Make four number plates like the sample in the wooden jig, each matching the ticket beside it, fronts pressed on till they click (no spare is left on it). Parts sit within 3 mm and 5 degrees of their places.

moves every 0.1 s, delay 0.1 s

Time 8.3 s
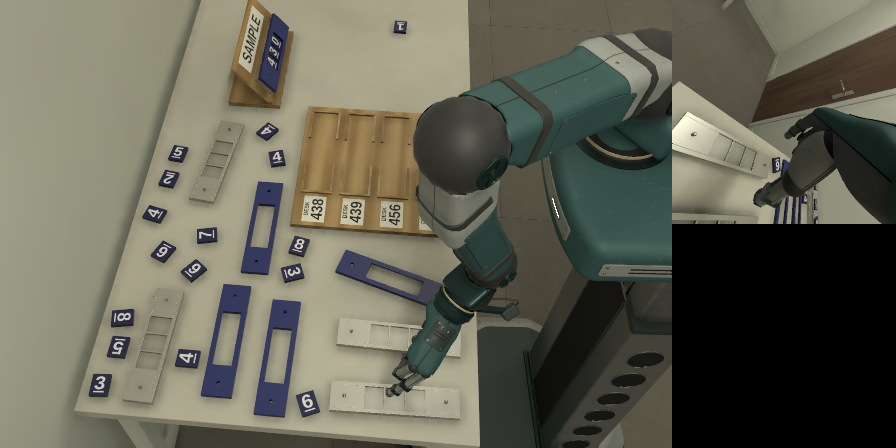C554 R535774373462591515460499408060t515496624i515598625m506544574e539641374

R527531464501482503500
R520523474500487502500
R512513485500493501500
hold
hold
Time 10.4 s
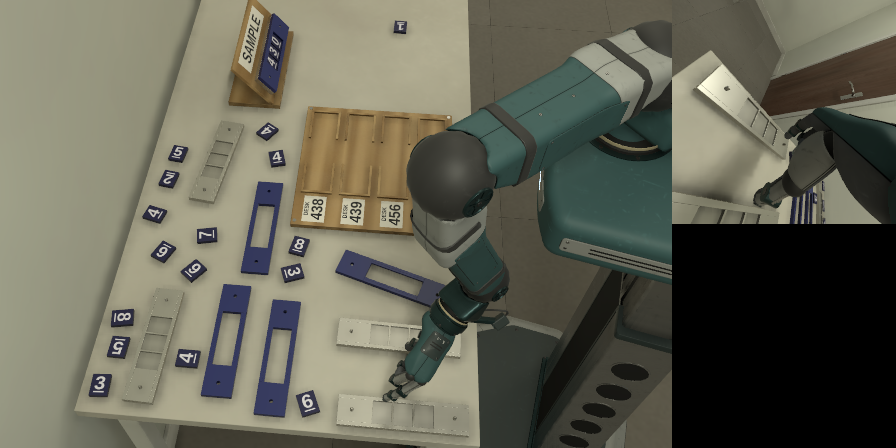C554 R532788383459589520457500410060t515496624i515598625m506544574e536656383

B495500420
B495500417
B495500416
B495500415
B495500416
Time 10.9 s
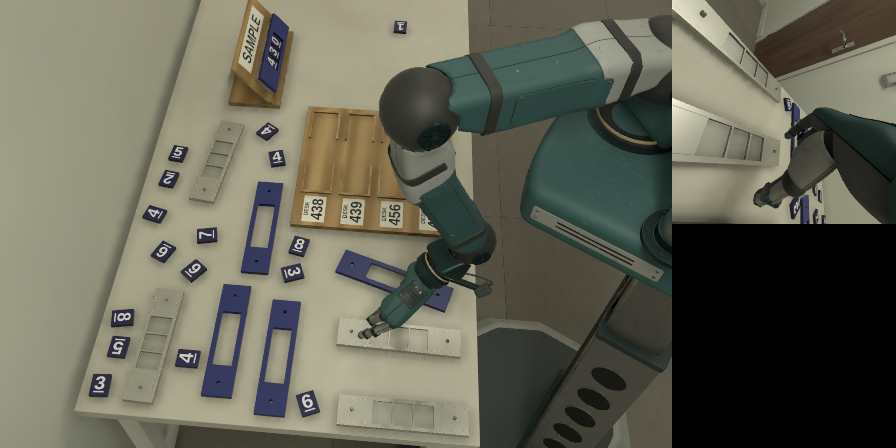C554 R526788407466589530434500425060t515496624i515598625m506544574e530656409

B495500415
B496500418
B496500420
B495500422
B495500426
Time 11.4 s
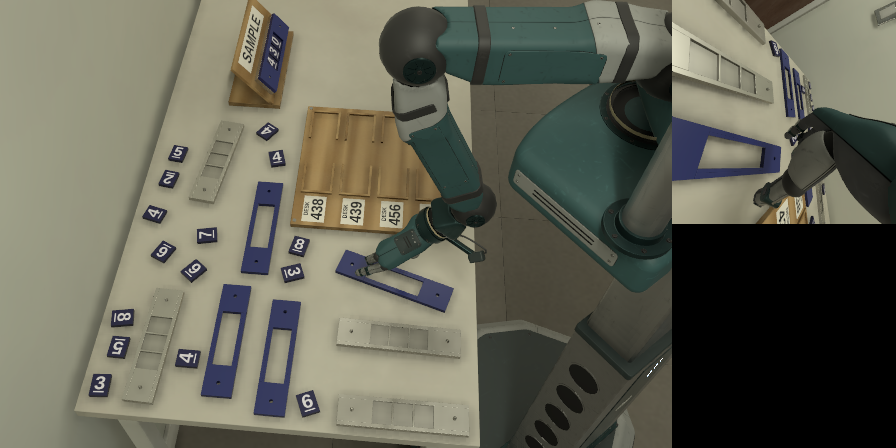C554 R528788439478589539413500451060t515496624i515598625m506544574e532656436

B496500430
B496500435
B497500441
B497500447
B497500454
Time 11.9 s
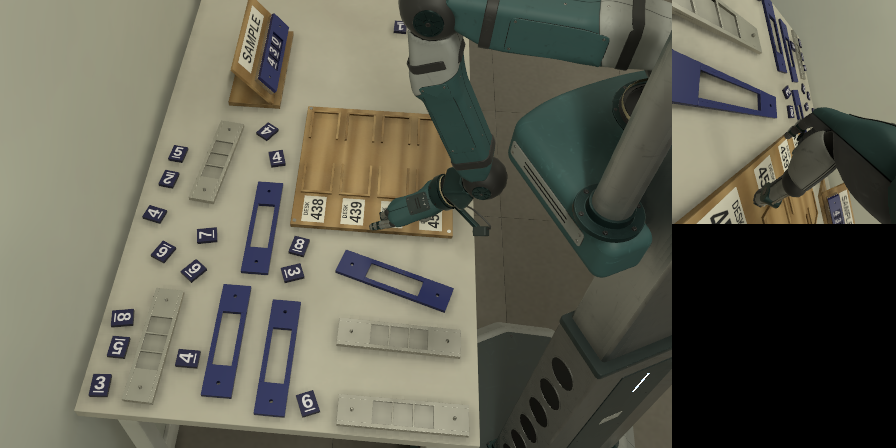C554 R536788459487589544404500472060t515496624i515598625m506544574e539656458

B497500461
B498500469
R500500500 B499500476
B499500484
R500500499 B499500492
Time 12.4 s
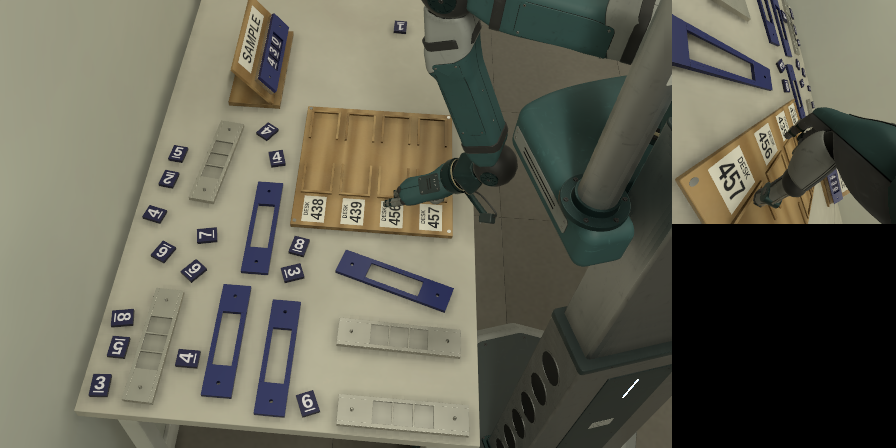C554 R543788471494589545401500487060t515496624i515598625m506544574e546656468

B504500498
B517500498
B533500497
B546500496
B552500495
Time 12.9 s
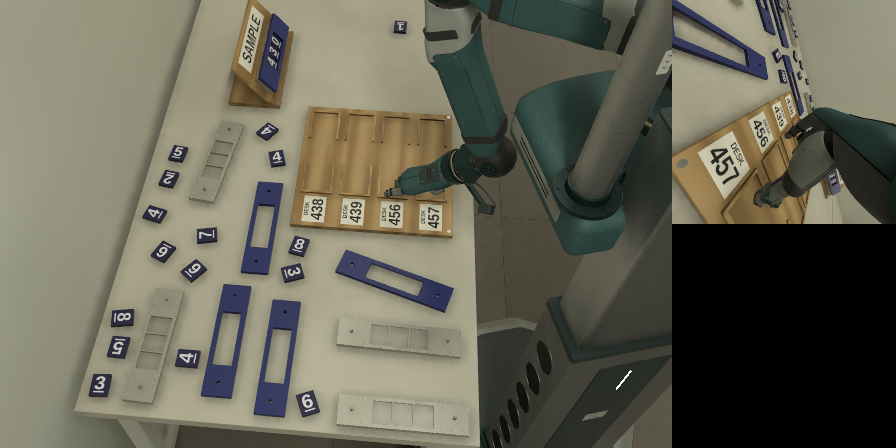C554 R544787477495589545401500490060t515496624i515598625m506544574e545656477

B553500494
B548500494
B537500495
B522500497
B508500502
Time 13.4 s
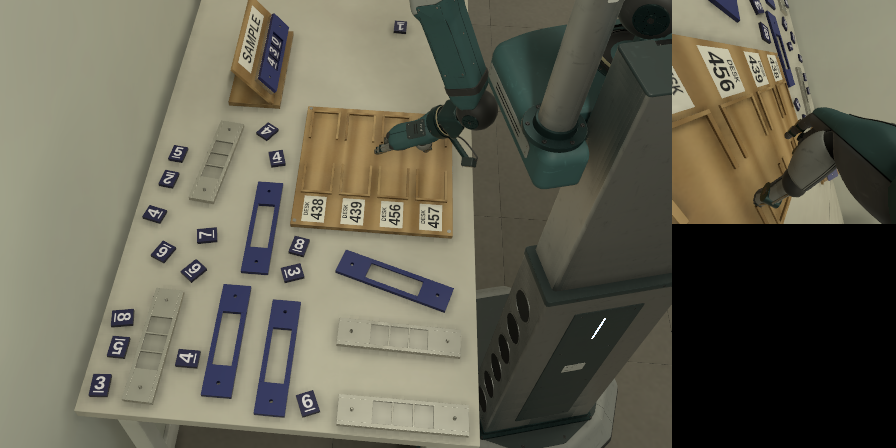C554 R539788508496589545400500492060t515496624i515598625m506544574e541656503

B504500512
B507501527
B513501542
R499501501 B517501553
R499500499 B520501563
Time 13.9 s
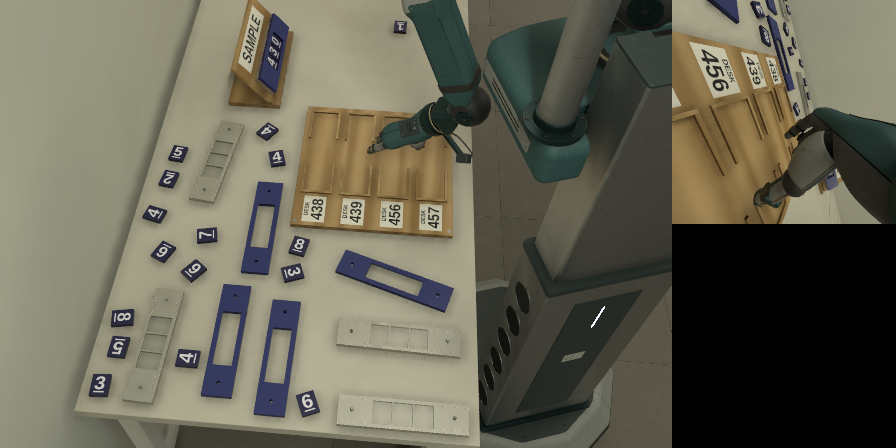C554 R536788506494589545401500487060t515496624i515598625m506544574e537656502

B521502570
B522502573
B523502572
R500500500500500500500 B522502567
B519501560
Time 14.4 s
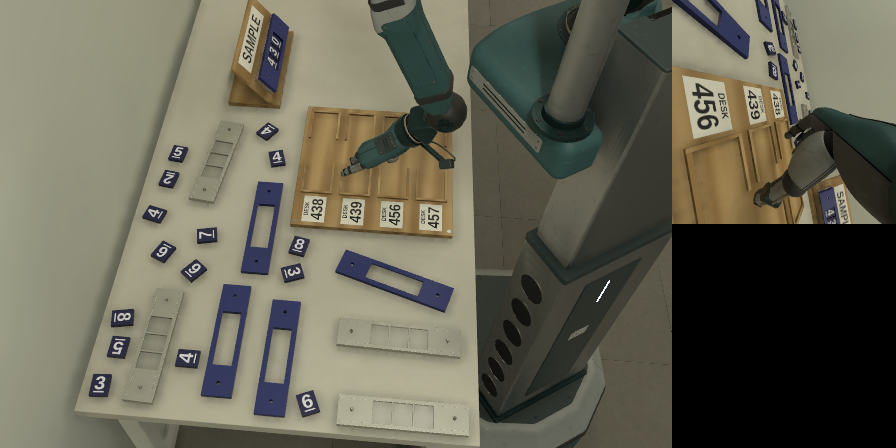C554 R521788494483589542407500463060t515496624i515598625m506544574e523656490

B515501550
B512501538
B508501524
R500500501
hold
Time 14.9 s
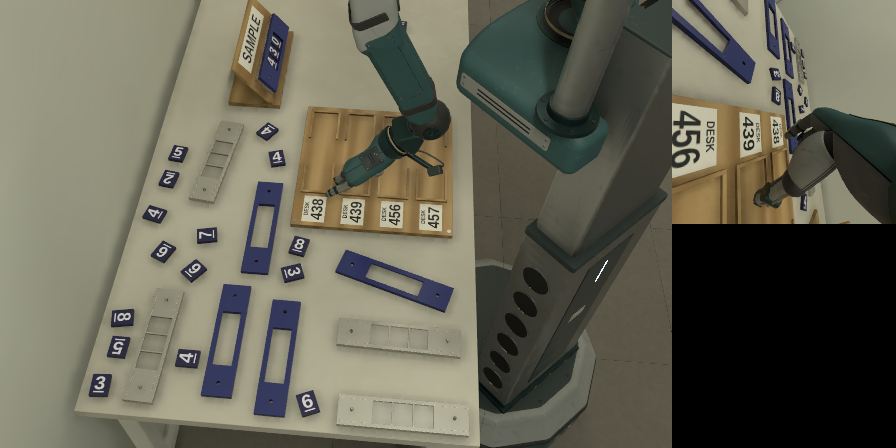C554 R512788483475589538416500445060t515496624i515598625m506544574e516656481

R501499500
hold
hold
hold
R499499499
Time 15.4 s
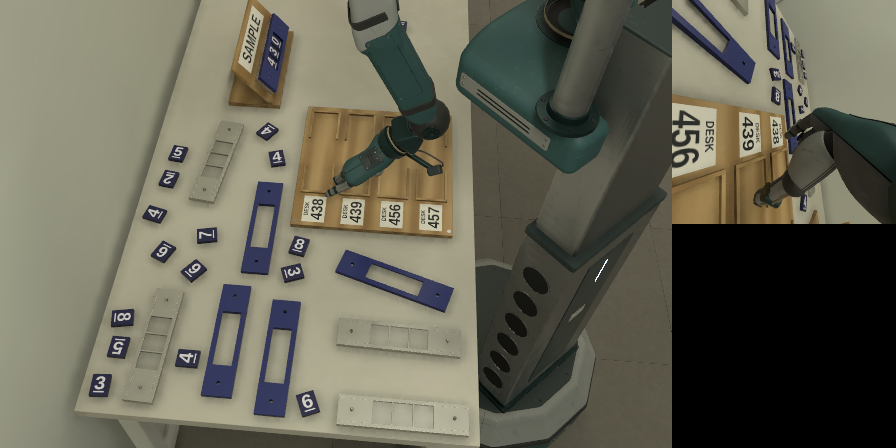C554 R512788483475589538416500445060t515496624i515598625m506544574e516656481

R491497493500498500500
R482495484500495500500
R481494466500490500500
R486494448500485500500
R494496436500482500500
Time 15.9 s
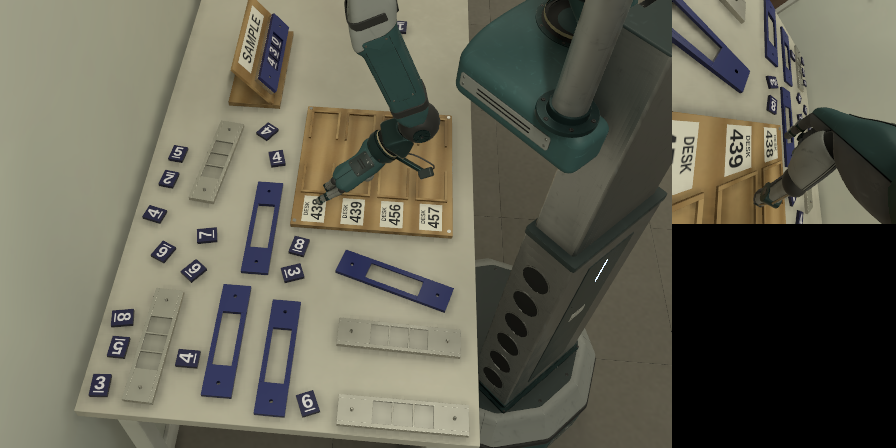C554 R506786476472589536421500439060t515496624i515598625m506544574e517652474

R503498432500481500500
R509498432499481500500
R514499432499481500500
R520500433500481500500
R524500434500482499500
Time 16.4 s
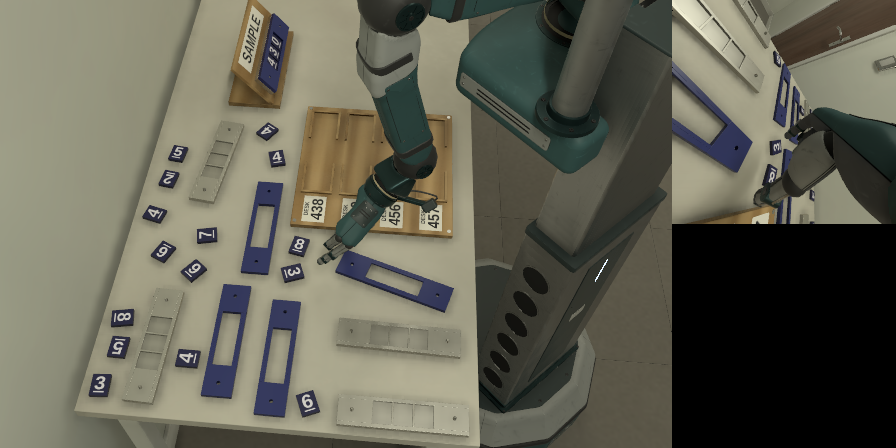C554 R506784445462589526443500418060t515496624i515598625m506544574e525649447

R528501436499482499500
R532502438499482500500
R539504443499482500500
R543507451499484499500
R540510471500488499500
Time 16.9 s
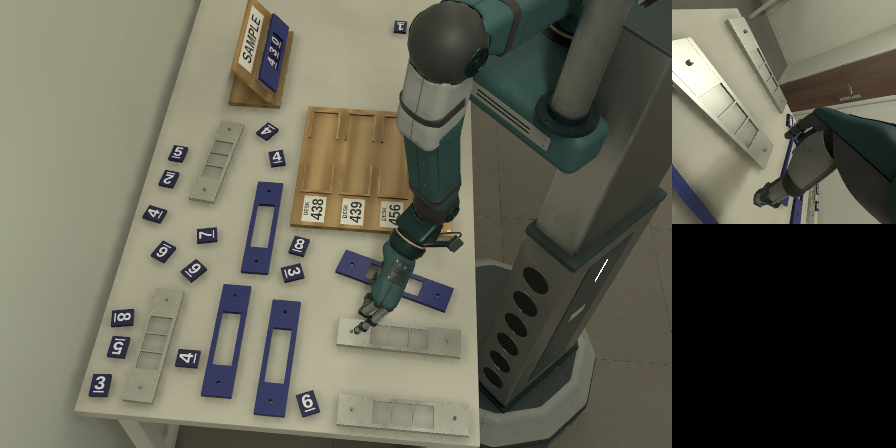C554 R522785408456589511476500403060t515496624i515598625m506544574e541649424

R533512491500492500500
R520512500499496500500
R509511501
R502506499
hold
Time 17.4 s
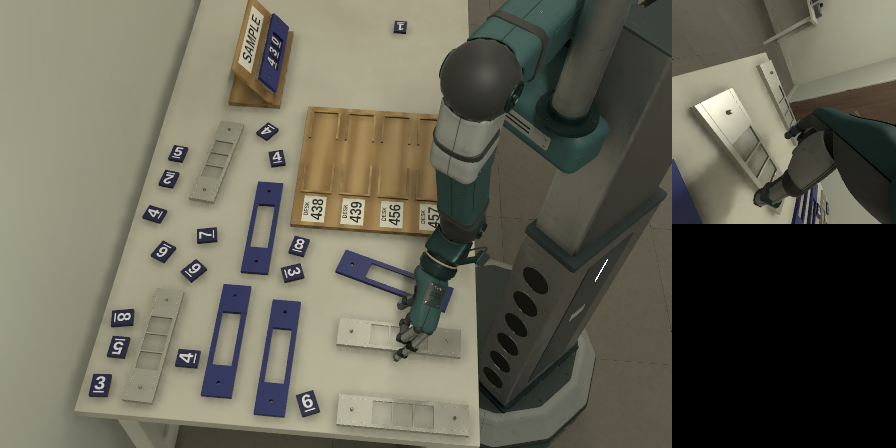C554 R535791401455589505489500401060t515496624i515598625m506544574e549655417

hold
hold
R492494509500505499500
R483490519499510497500
R471490531498517496500
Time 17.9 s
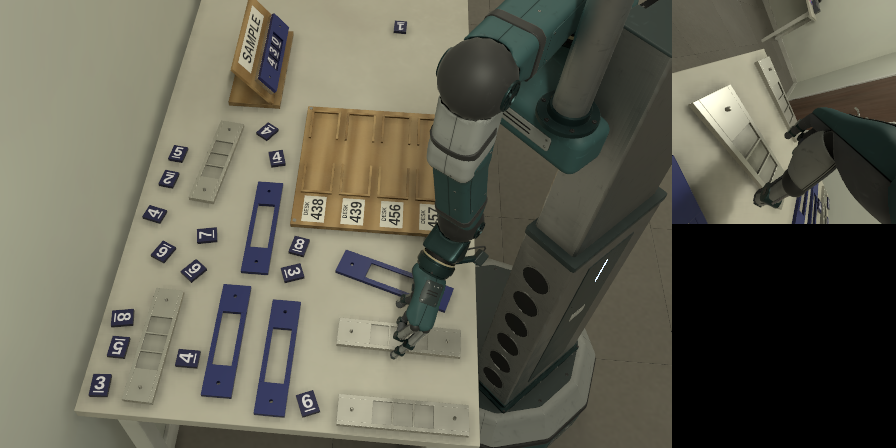C554 R534791403456589506486500401060t515496624i515598625m506544574e548655417

R461492542497522495500
R454494549496525495500
R452496552496527495500
R452497553496527495500
R452497554495527495500
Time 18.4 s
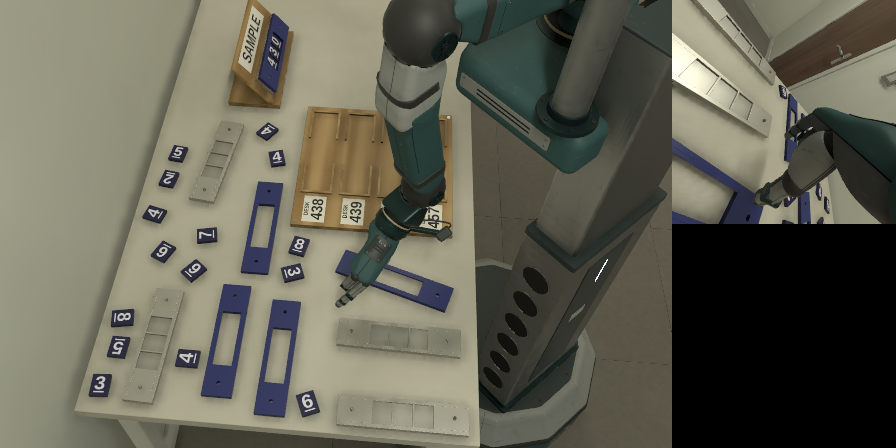C554 R514787424469594515449497414060t515496624i515598625m506544574e532650435

R452498554495526496500
R452499555495525496500
R452499555495524496500
R452499555495524497500
R452499556494523497500
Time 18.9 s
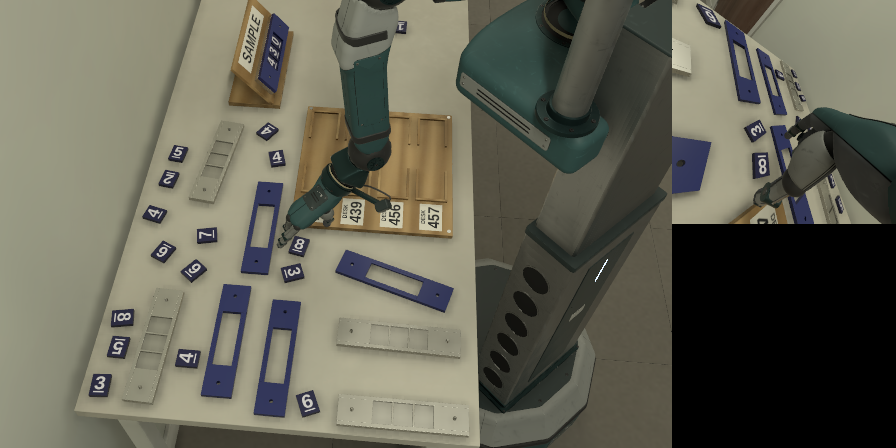C554 R487786454487598516413497451060t515496624i515598625m506544574e520647461

R453500556494522498500
R454500555494521498500
R454500555494520498500
R454500556494519499500
R455501555494518499500
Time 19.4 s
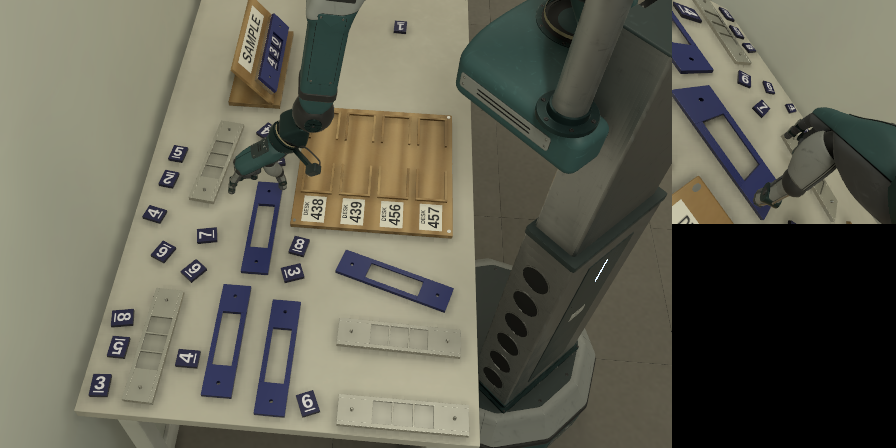C554 R463787482497600508401498490060t515496624i515598625m506544574e517649483

R456502554494518499500
R458504552494516499500
R467506541496512500500
R478507528497508501500
R489508515499504501500
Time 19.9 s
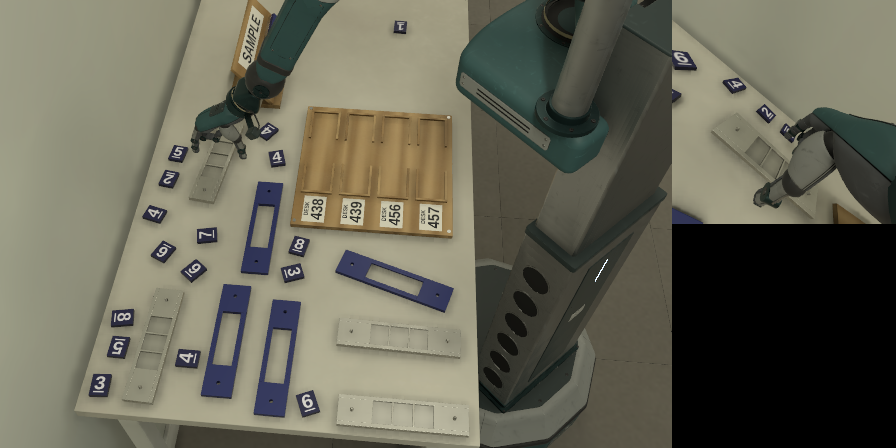C554 R442789506500600498402500518060t515496624i515598625m506544574e517660497

R497508505
R500505501
hold
hold
hold
R501507500
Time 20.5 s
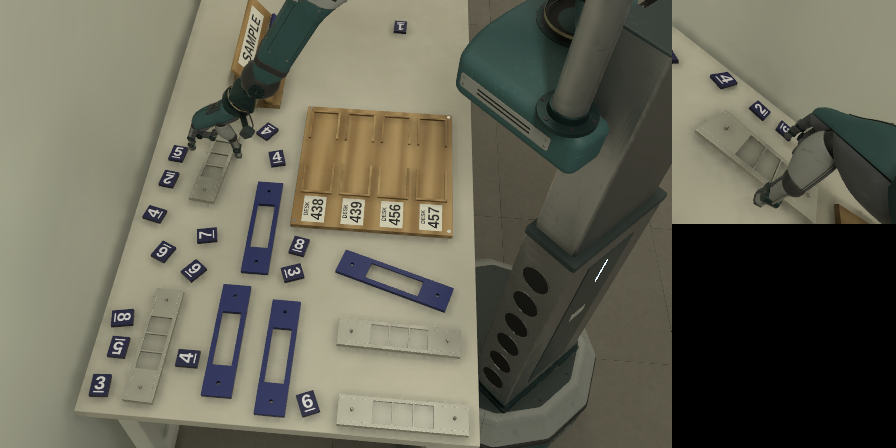C554 R440792508499600498402500520060t515496624i515598625m506544574e517666499

R500514500
R500516500
R500514500
R500511500
R500508500
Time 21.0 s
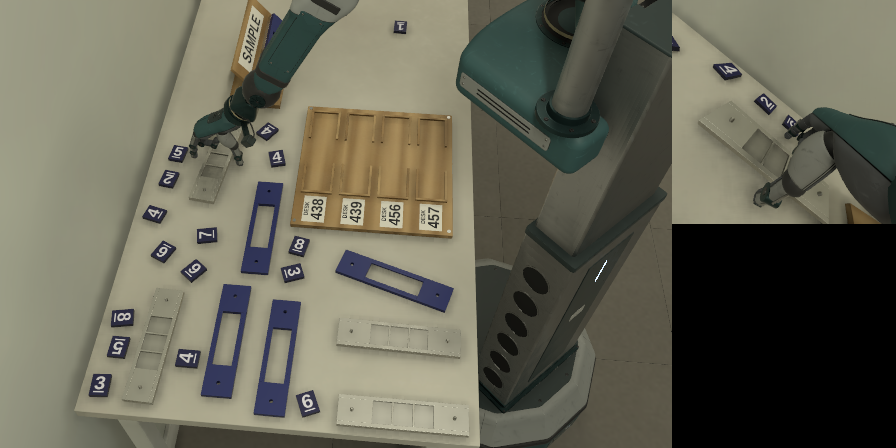C554 R440798508500600498402500520060t515496624i515598625m506544574e518672499

R501505500
hold
hold
R500500501t500507500i500494500
R500499501t500513500i500488500
Rt500513500i500488500
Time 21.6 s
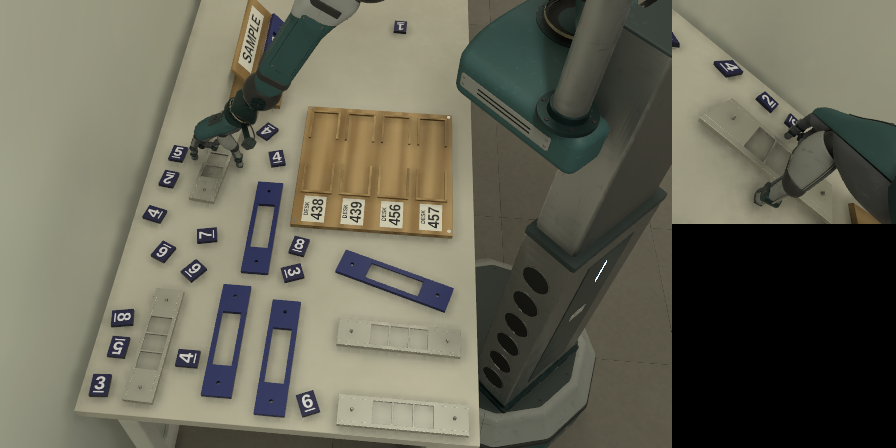C554 R440799508499600498402500520056t515499624i515595625m506544574e518674499

R501500500t500513500i500489500
Rt500512500i500488500
Rt500501500i500499500
Rt500506500i501494500m500500499
Rt500511499i501490499m500500497
Rt501517498i502484498
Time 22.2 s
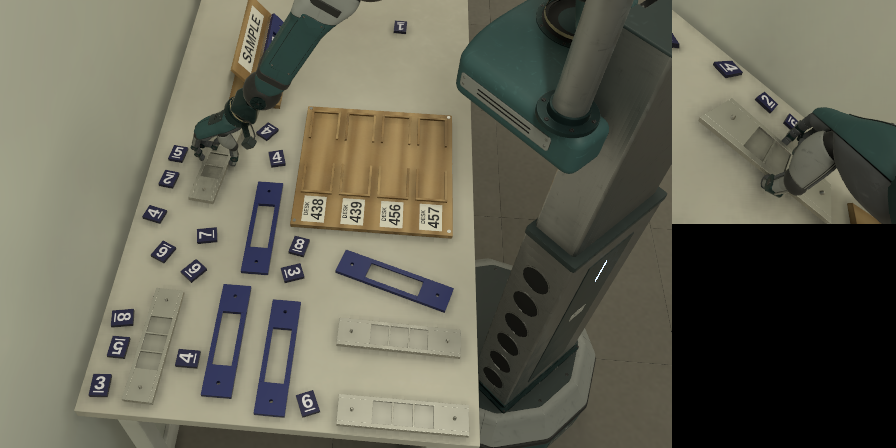C554 R440799508499600498402500520035t515513624i515582625m506544574e518674499

Ri501486498m500500497
Rt501517498i501484498m500500497
Rm500500497
Rt501517497m500500497
R500501500501499500500m500500497
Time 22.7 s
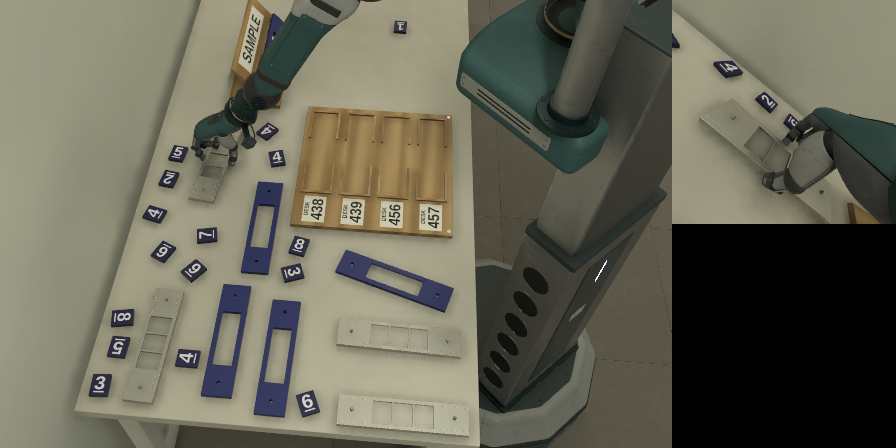C554 R440799508499600498402500520031t515516624i515579625m506544569e518674499

R500501499506492499500
R500501498512483499500m500500497
R500501497515479499500
R500502497516478500500t498516498m500500497
R501502497517478502500
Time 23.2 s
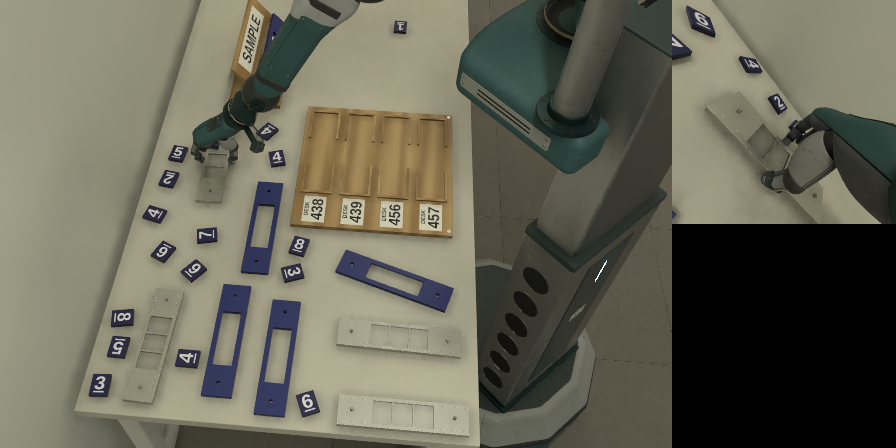C554 R440799508499599515400500496030t517517624i515580625m506544565e518673498

R502503497517478503500
R502503497518479505500m500501499
R503503497518480507500
R502503497512487505500
R501500498
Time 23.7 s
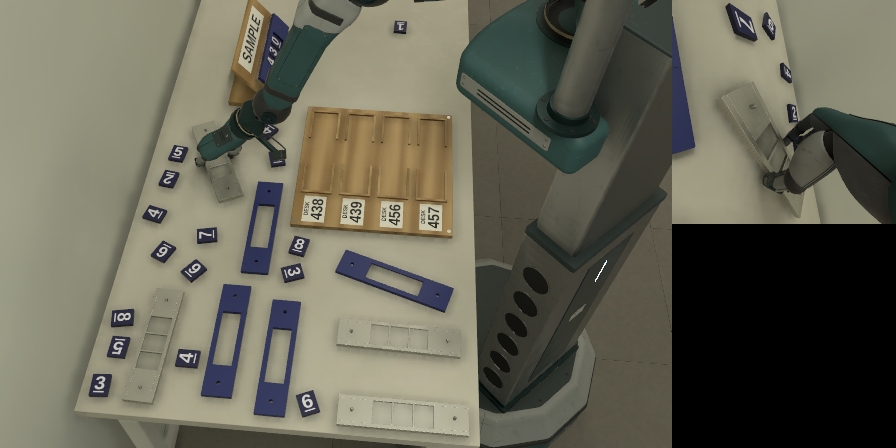C554 R441799508482589542408500460031t514516624i515580625m506545563e518673495

R500489499
R501475499
R511463499
R527461500499501500500
R546473501498503499500
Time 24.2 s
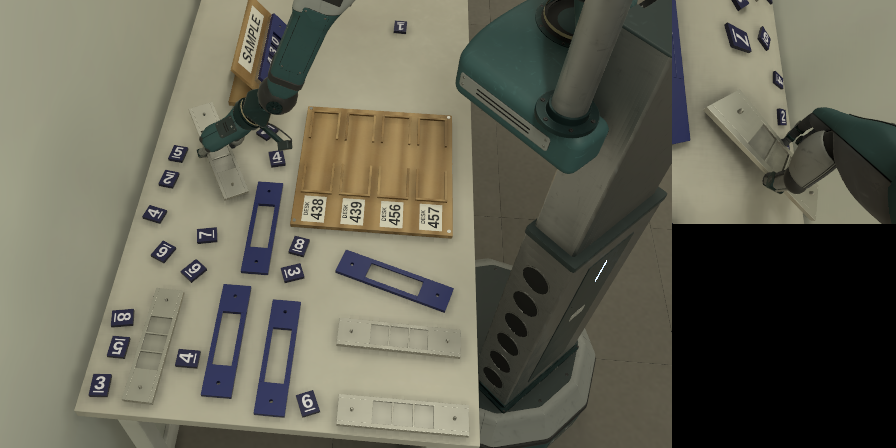C554 R444788507480588543409500458031t515516625i515580625m506545562e517663495

R561489502498504499500
R570497503497505499500
R571499503497506498500
R571500503497506498500
R572500503497506499500
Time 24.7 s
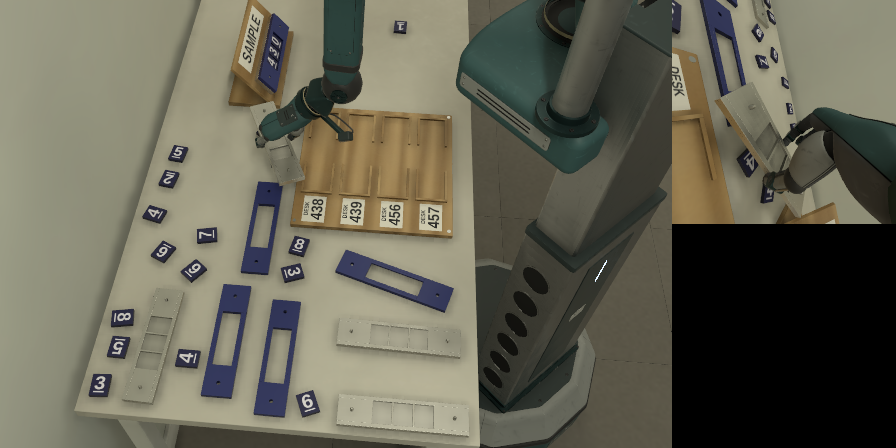C554 R478783507485590540406499466031t515516625i515580625m506545562e518647498

R572500503498507499500
R571500503497507499500
R571500503497508499500
R571500503497509499500
R571500503498510499500
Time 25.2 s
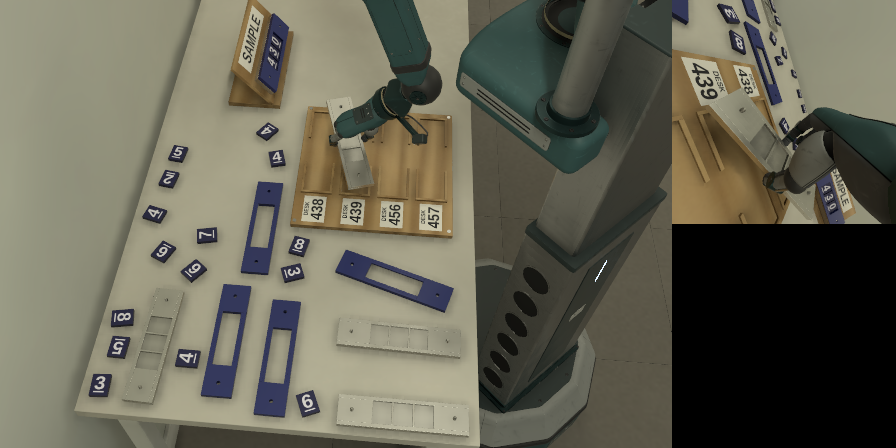C554 R516783508491593537402499480031t515516625i515580625m506545562e519649505

R571500503498512499500
R569503503497514499500
R564507503498515499500
R547514502499512499500
R527521501500507500500
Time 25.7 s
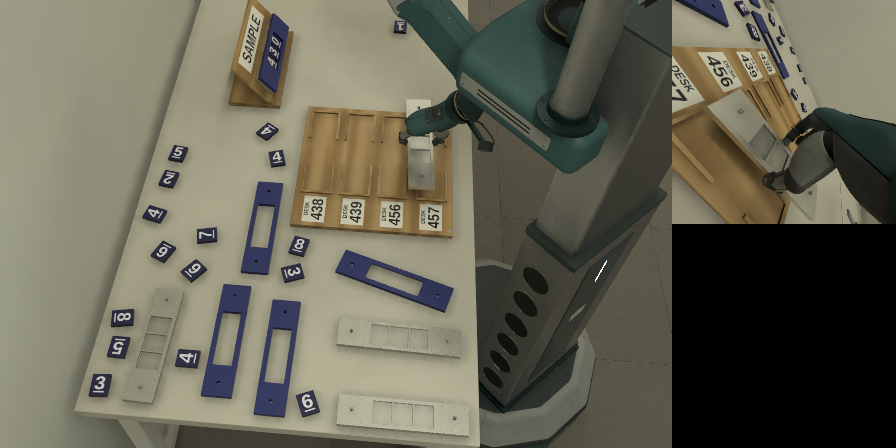C554 R552785509501594533400500503031t515516625i515580625m506545562e524668519

R511519501500503500500
R504512501t502516497
R501505501
hold
hold
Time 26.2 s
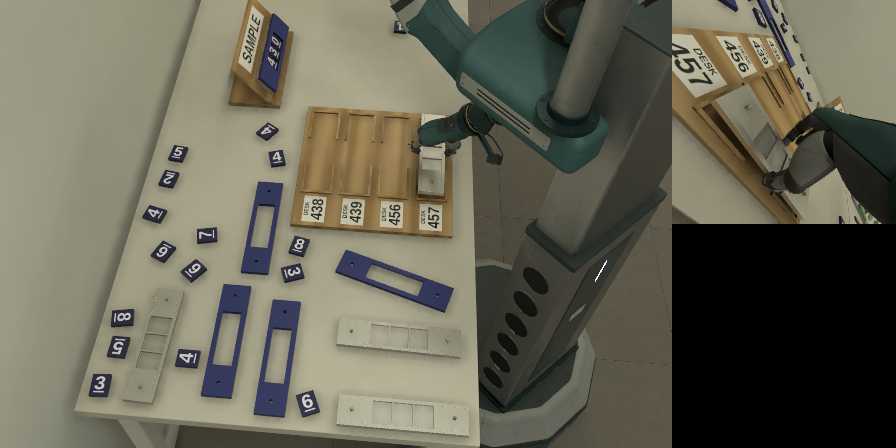C554 R557793509502594533400500508031t516516625i515580625m506545562e528680523

R500499500500500500500
hold
R500500500501499500500
R501502500502498500500
R501503500502498500500
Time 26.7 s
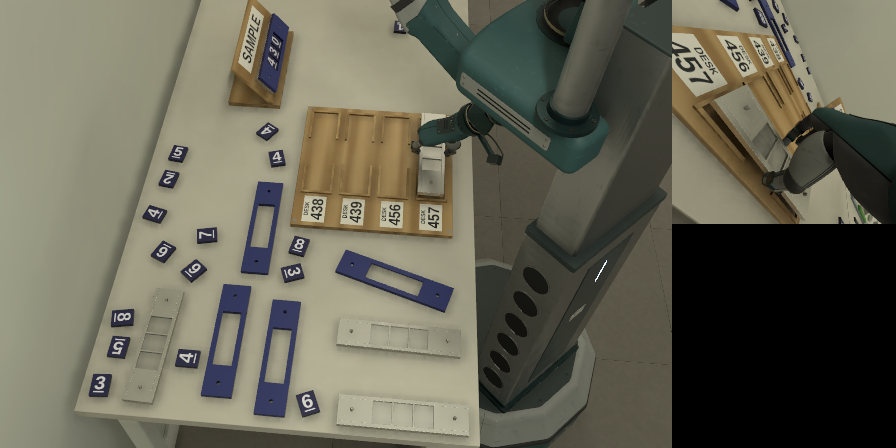C554 R557793509502594534400500507031t516516625i515580625m506545562e528680523

R501504500
R501505500
R501505500
R500504500
hold
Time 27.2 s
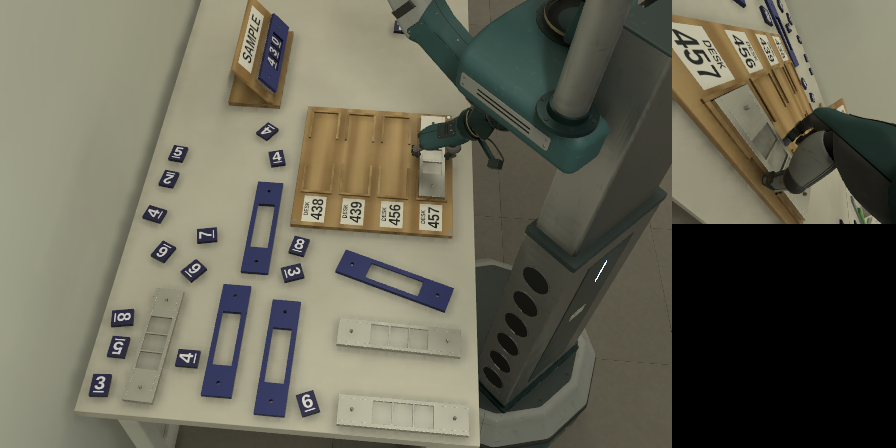C554 R557795509502594535400500505031t516516625i515580625m506545562e529683523

hold
Rt499512498i501487498
R500499500t500504500i501496500
R500498500t500499500i500501500
R500496499t500497500i500503500
R496488498500498500500t500496500i500505500
R489482495499496500500t500491500i500508500m500499505
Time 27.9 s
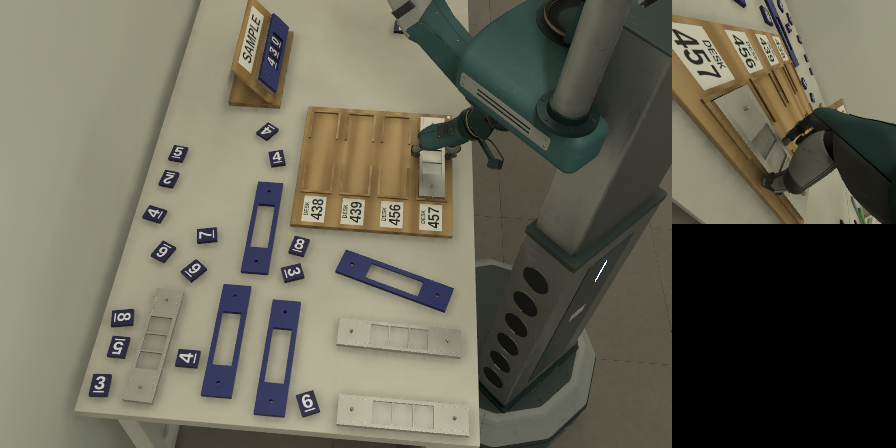C554 R557795509502594535400500505033t516514625i515581626m506545562e529683523

R472483489497492500500t500493500i500505500m500499506
R456487482496489501500i500502500m500500506
R446491477495488501500t500499500i500499500m500500506
R441494474494489500500m500500506
R439495474494492500500
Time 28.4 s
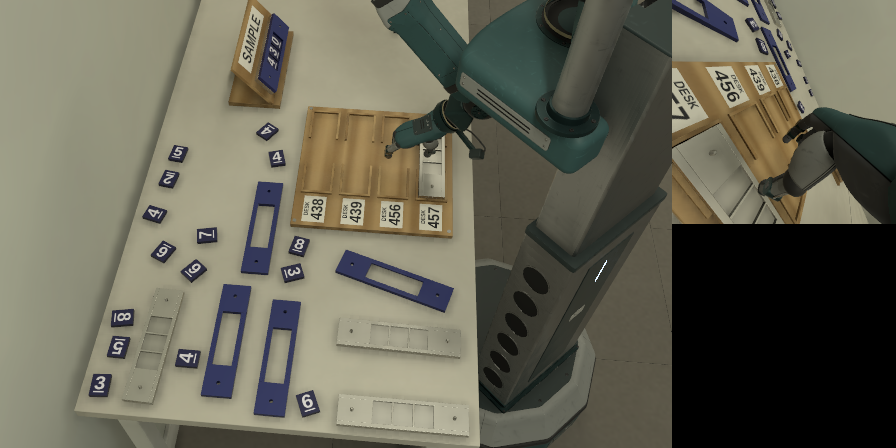C554 R540788502496595530401499490044t516506625i515588626m506544570e519666507

R440496474494494500500
R439498473494496499500
R439499472494497499500
R439499473494498499500
R439499473494500499500
